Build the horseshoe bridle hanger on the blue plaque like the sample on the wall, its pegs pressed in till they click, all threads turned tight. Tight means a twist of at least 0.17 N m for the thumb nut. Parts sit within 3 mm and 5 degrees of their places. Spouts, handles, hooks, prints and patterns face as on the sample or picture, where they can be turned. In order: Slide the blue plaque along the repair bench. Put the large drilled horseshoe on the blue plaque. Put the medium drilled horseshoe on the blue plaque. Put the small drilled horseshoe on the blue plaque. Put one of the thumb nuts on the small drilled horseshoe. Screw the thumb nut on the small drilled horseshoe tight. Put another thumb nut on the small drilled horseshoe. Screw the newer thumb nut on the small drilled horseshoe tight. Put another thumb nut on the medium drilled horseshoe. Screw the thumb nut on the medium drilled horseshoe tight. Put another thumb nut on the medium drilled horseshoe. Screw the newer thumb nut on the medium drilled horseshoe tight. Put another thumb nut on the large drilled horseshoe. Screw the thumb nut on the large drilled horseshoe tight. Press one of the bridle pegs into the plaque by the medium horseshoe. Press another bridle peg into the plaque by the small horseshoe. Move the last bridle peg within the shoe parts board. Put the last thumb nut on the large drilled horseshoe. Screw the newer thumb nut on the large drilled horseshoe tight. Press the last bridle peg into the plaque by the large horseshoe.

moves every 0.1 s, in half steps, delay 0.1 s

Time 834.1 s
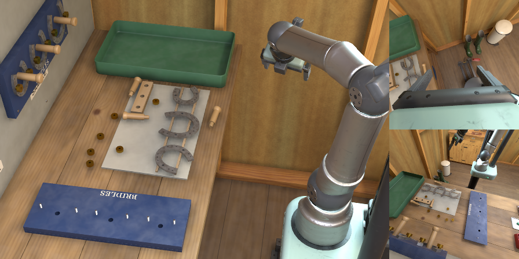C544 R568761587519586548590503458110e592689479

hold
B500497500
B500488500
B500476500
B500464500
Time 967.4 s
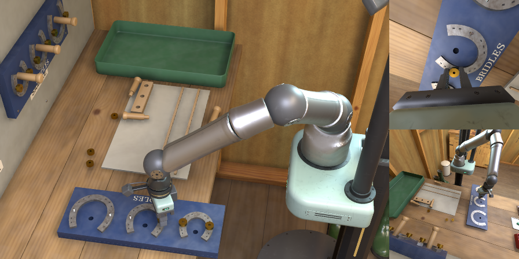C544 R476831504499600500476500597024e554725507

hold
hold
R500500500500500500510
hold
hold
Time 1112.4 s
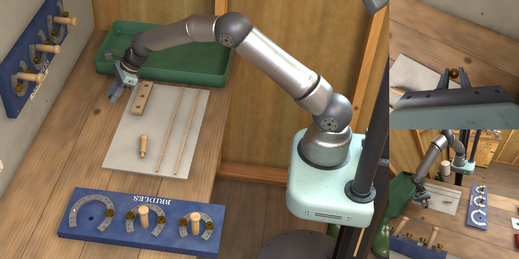C544 R429814624449584481465500594023e528727592

R500442500
R500464500
R498484501
hold
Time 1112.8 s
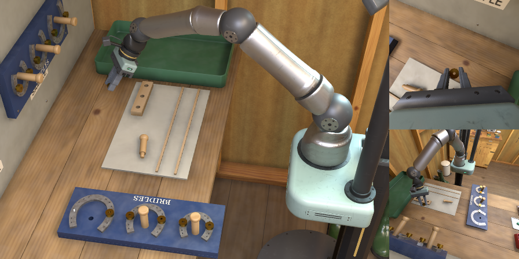C544 R429805624449584481465500594023e530724591

R500502500
hold
hold
hold
B500504500
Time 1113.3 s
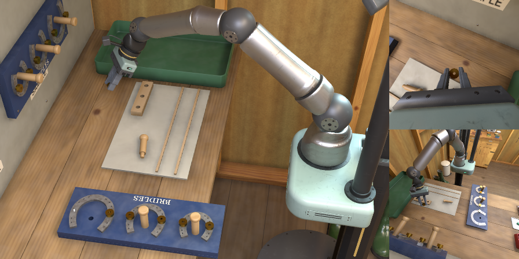C544 R429805624449584481465500594023e530724591

B500513500
B500525500
B500537500
B500547500
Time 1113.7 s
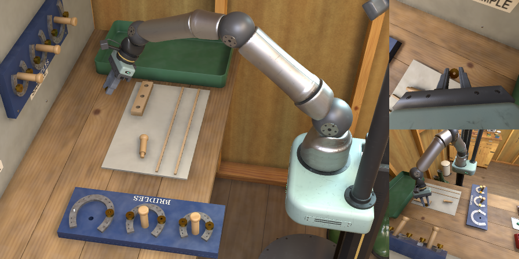C544 R427805614449584481465500594023e528724581

B500555501
B500559501
B499561500
B499560500
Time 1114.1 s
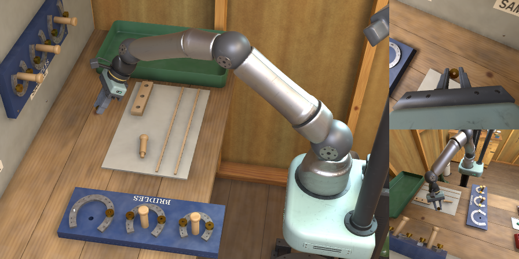C544 R422805588449584481465500594023e524724555

B500556500
B500548500
B500538500
B500527501
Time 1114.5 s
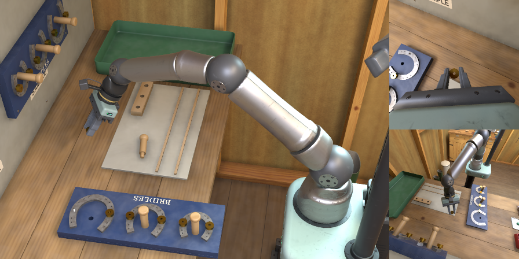C544 R418805566449584481465500594023e520724533

B500515501
hold
R501500502498500501500
hold
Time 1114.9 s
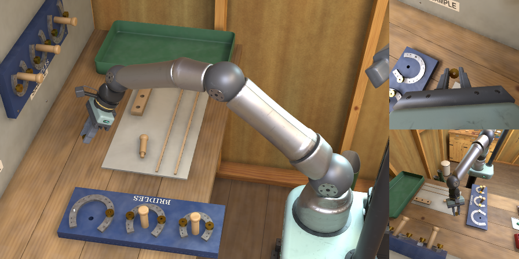C544 R417805563449584481465500594023e519724530

hold
hold
hold
R499504490
R496508478
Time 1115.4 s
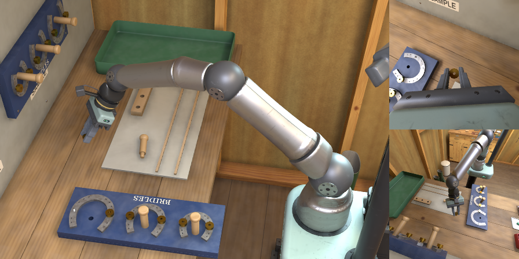C544 R417805562449584480465500593023e519724529

R493514458500498500500
R493520440
R490526424500496500500
R488528414
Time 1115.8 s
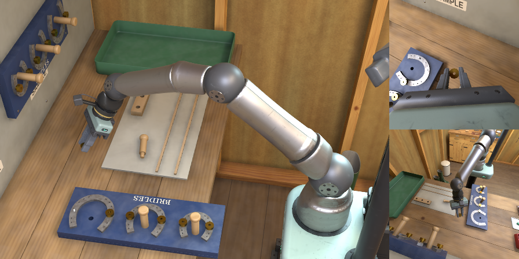C544 R416809551449584480463500593023e518723524

R487530410500496500500
R489530410500496500500
R489532410500496500500
R487532412502496499500
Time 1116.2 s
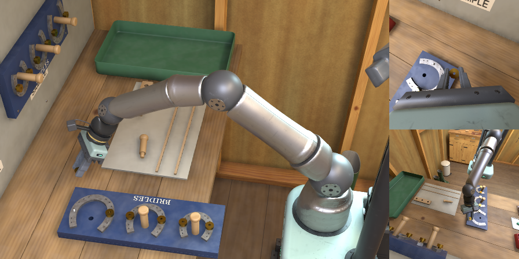C544 R413816531450584478460500592023e516723516

R490530422
R492528438500498500500
R494524462
R497520482
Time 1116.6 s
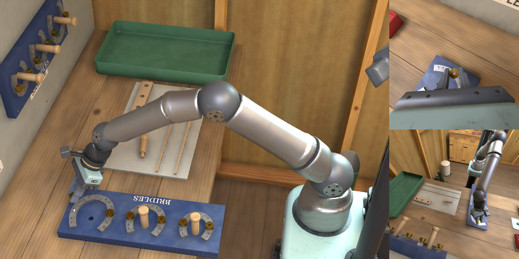C544 R411824515451584478459500591023e514725510

R500512494
R499506498
R500504500
hold
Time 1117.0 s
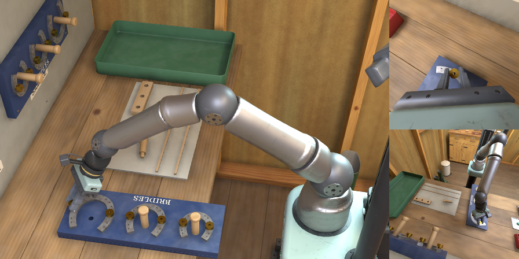C544 R411825514451584477458500591023e513726510

hold
hold
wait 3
R501500504
hold
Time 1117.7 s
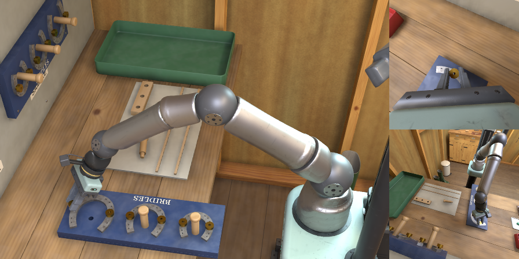C544 R411826514451584478458500591023e513726510

hold
hold
R500506500
R500510500
R500512500
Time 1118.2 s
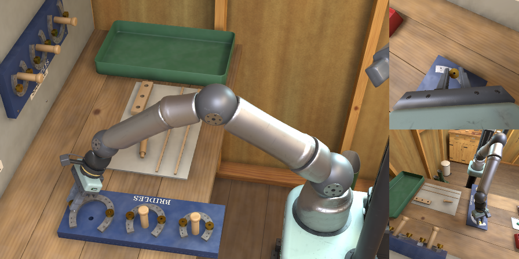C544 R411826515451584478458500591023e513727510

R500512500
R500514500
R500516500
hold
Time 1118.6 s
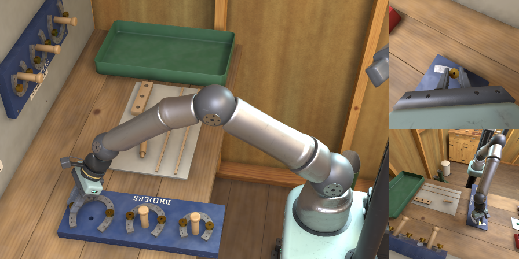C544 R411829514450584477458500591023e512728511

R501504502500500500500
hold
hold
R501504502500500500511
hold
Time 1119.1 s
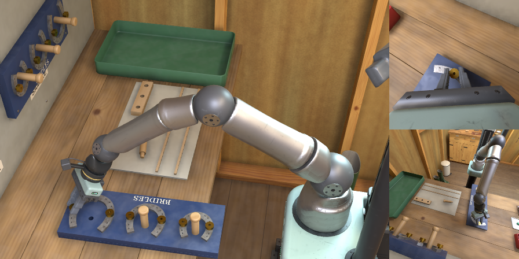C544 R411830514450584477458500591023e512728512

hold
hold
R500498500503500495500
R502498499505500488500
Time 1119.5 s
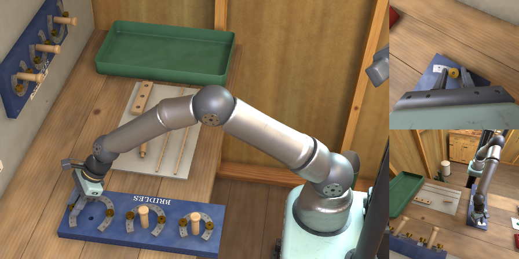C544 R411830515451584477458500591034e511729511

R501500498508500481500
R502500499511500472500
R502500501516500467500
R502500501516500467500
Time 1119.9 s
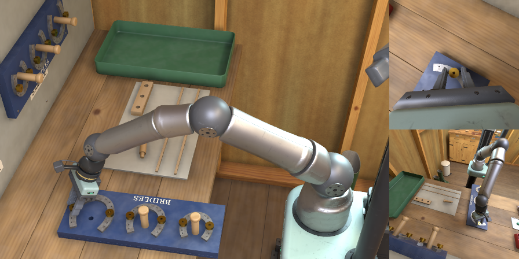C544 R411830515469594486458500591034e507735501

R502500501516500467500
R502502501516500465500
R502504501513500470500
R502504501510500477500
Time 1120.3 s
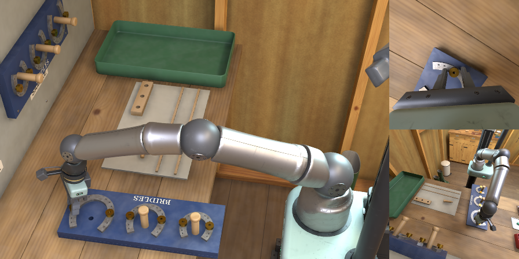C544 R412830515491600496458500591034e501748497

R502500501507476486500
R500500500503434495500
R501500502500406500500
R499500498500398500500
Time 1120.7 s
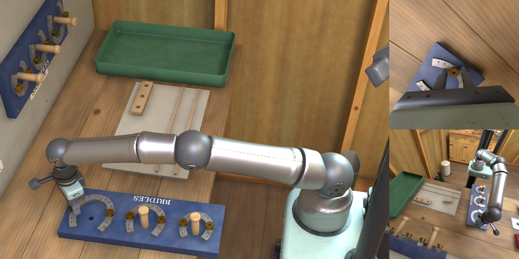C544 R412830515500600500431500572034e499753500

R500500500500396500500
R500500500500396500500
R502500499500398500500
R500500500500398500500
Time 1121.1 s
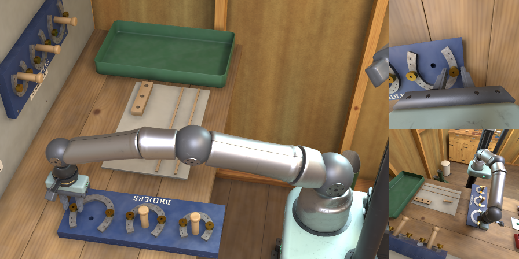C544 R412830515500600500400500500034e500751503

R500500500500396500500
R500500500500398500500
R500500500500398500500
R500500500500396500500
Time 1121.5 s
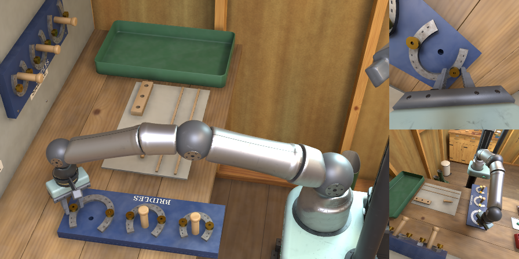C544 R412830515500600500430500429034e500750506

R500500500500398500500
R500500500499398498500
R500500500499396498500
R500502500500396500500
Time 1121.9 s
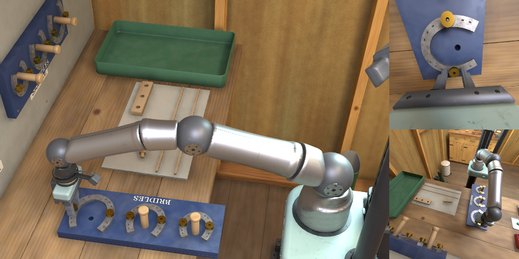C544 R412830515500600500502500400034e500751510

R500500500500398500500
R500500500500398500500
R500500500500396500500
R500500500500398500500
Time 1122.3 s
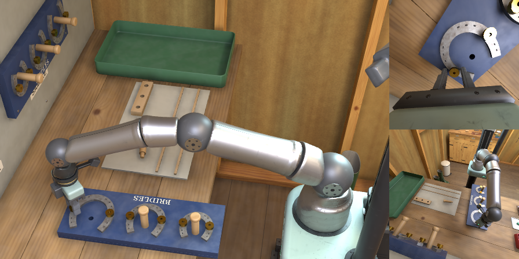C544 R412831515500600500573500432034e500750513

R500500500500398500500
R500500500500398500500
R500500500498396501500
R499500498498396501500
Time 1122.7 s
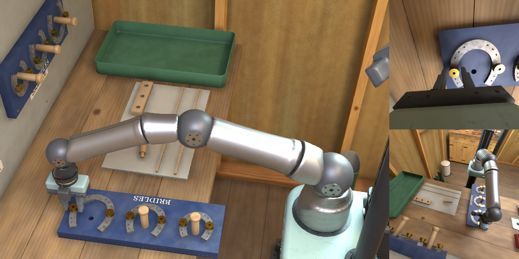C544 R412830515500600500600500504034e500751517

R500500500500398500500
R500500500500398500500
R501500502500420500500
R501500502500462500500
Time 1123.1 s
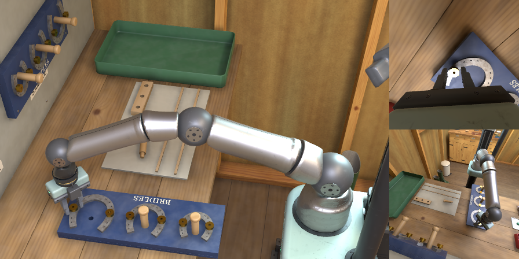C544 R412830515500600500569500573034e500752519

hold
hold
R500500500500502500467
hold
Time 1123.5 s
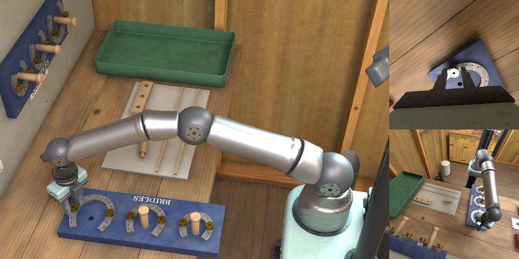C544 R412830515500600500561500579034e500752519

hold
hold
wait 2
R500500500500546500500
R500502500500592500500
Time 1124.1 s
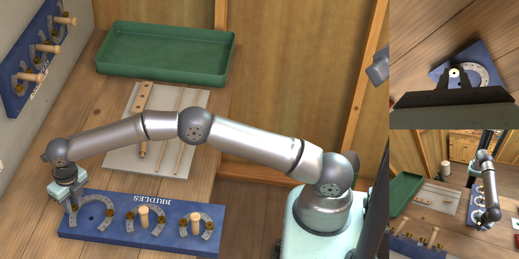C544 R412830515500600500566500575024e500752519

R500502500500606500500
R500502500500608500500
R500502500502610499500
R500502500500608500500
